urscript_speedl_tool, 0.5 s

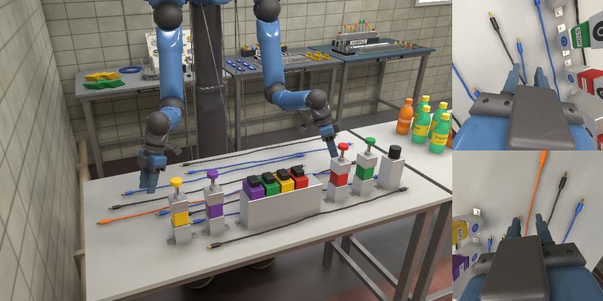R -279 664 1005, -23 95 -23, -70 0 72, 34. L 402 665 1230, 36 93 -11, -16 -6 -99, 34. Base. Camera 1629, -1 47 88, 100 2 0

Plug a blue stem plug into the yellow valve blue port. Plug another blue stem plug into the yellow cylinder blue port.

speedl(in_tool([-0.070, -0.080, 0.020, -0.24, 0.17, 0.60]), a=5) # right
rq_move(163) # right
speedl(in_tool([0.062, -0.037, 0.068, 0.32, 0.11, -0.52]), a=5) # left
rq_move(164) # left
set_base([0.000, 0.000, 0.000])
